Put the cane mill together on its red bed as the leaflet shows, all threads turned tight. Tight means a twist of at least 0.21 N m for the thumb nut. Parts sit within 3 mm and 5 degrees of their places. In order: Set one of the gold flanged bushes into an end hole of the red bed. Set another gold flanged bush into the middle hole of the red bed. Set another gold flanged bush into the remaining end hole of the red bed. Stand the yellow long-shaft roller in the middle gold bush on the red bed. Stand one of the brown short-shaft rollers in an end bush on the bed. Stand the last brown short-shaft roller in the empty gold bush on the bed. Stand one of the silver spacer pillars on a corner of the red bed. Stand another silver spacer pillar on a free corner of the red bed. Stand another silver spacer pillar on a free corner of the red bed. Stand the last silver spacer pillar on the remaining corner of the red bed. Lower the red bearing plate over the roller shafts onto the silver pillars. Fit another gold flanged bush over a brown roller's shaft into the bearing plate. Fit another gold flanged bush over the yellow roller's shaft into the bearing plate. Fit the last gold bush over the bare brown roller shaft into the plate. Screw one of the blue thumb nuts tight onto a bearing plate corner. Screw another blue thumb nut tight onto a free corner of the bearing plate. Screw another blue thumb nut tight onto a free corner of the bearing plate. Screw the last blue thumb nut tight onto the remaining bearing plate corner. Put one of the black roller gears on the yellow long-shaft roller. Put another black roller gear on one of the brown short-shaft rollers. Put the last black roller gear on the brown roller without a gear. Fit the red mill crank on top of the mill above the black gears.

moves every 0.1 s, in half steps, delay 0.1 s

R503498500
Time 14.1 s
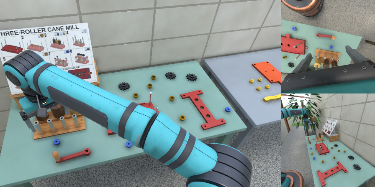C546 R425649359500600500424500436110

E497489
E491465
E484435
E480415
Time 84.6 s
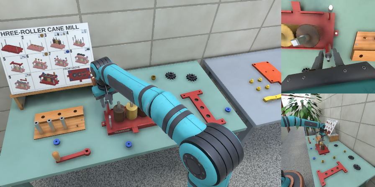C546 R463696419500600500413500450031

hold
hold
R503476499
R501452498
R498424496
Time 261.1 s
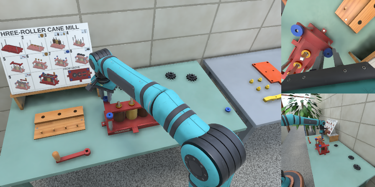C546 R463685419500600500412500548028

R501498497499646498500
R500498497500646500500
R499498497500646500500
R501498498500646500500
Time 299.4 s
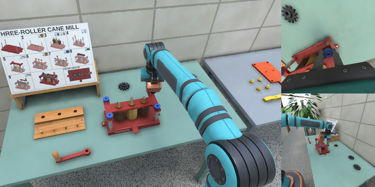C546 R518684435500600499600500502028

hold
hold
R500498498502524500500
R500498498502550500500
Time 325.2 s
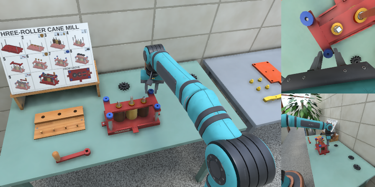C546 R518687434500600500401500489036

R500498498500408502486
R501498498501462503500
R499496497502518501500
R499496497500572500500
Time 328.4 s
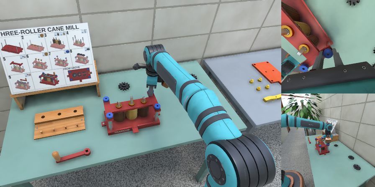C546 R518687434500600500511500599028

R500498498500532500500
hold
hold
hold
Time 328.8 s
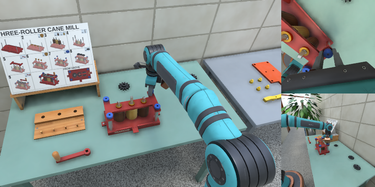C546 R518687434500600500524500597029

hold
R501498498500502500511
hold
hold
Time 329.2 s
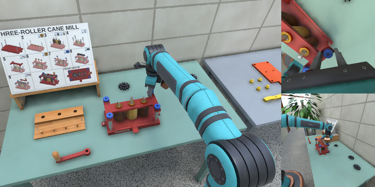C546 R518687435500600500525500597040

R499496496
hold
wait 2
R499474498
R495452503
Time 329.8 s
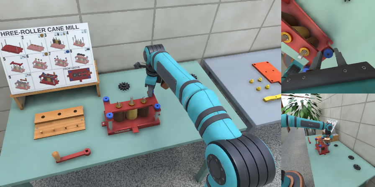C546 R518687434500600500525500597040

R477444523
R454458547502500499507
R426490581
R403516604
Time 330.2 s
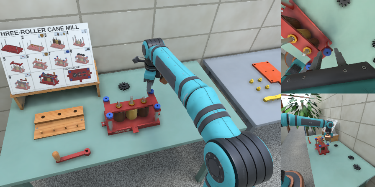C546 R515680438500600500525500597046

R390538618
R387552620
R392566615
R400576607
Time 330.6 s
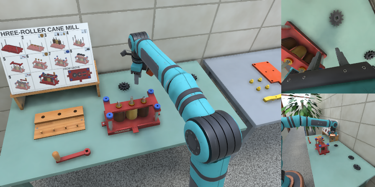C546 R499684456501600500525500597047

R416588590
R433594569
R458590544
R475578523
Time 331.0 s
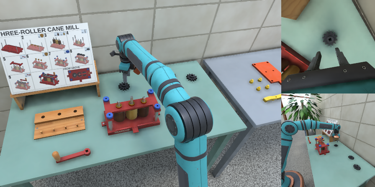C546 R484698472501600500525500597047

R488552509
hold
hold
hold
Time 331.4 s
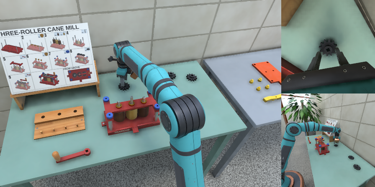C546 R481709475500600500525500597047

hold
R499512498
R499524498
R499530498
R499526498
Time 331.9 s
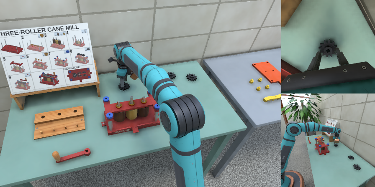C546 R481711475500600500525500597047

hold
R499506498
hold
R499498498500500500460
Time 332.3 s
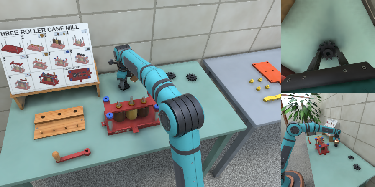C546 R481715475500600500525500597047

R499498498500500500460
R499496498500500500461
hold
hold
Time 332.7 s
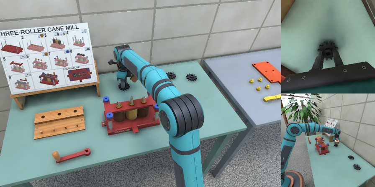C546 R481715475500600500525500597029

hold
R500468494500498500500
R503438487500496500500
R507402469500492500500
R510382448500488500500
R516372422500484500500
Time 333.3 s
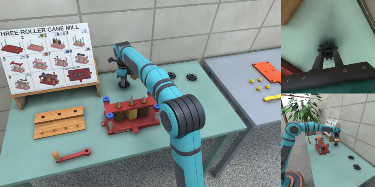C546 R481708474500600500523500597029

R521372399500478500500
R525378379500476500500
R529388366500474500500
R530394357500472500500
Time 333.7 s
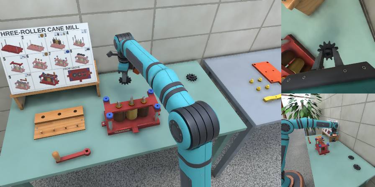C546 R484688460500600500513500599029

R531400353500472500500
R530408350498474500500
R531420354498478500500
R530446369498484500500
